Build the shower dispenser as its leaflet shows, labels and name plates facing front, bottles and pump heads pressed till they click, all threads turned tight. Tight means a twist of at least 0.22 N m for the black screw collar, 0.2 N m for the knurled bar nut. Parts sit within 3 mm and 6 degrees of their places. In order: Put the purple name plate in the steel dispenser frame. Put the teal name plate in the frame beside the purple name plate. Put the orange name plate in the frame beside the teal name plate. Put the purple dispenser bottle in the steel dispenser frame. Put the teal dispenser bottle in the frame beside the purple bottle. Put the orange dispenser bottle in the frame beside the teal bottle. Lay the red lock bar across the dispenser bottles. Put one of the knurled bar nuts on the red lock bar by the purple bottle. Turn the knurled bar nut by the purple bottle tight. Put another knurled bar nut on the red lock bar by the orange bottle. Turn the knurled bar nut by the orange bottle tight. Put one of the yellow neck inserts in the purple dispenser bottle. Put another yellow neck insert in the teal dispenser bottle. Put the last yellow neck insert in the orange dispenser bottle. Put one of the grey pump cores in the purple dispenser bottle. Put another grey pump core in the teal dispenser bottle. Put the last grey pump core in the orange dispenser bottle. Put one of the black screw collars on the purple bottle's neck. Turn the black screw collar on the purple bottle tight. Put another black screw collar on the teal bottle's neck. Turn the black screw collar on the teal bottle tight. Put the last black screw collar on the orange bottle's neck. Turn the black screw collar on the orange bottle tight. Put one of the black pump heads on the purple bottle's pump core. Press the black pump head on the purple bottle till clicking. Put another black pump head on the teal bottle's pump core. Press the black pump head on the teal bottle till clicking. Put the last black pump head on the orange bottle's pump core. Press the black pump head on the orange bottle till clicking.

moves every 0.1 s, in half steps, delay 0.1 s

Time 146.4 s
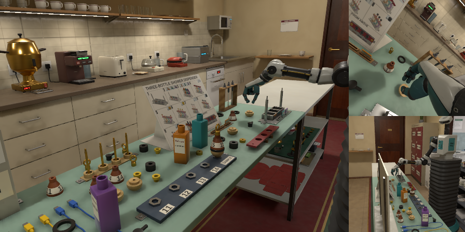C517 R598589596495600500416496555013t515532625i524561625m507561625r490540566l479539560e684545534

hold
hold
hold
hold
hold
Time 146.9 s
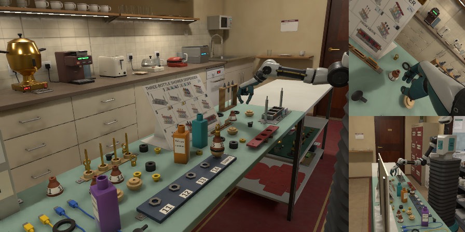C517 R596588594494600500415495553013t515532625i524561625m507561625r490540566l479539560e683545534

hold
hold
hold
R490496485
R473500474502502500500
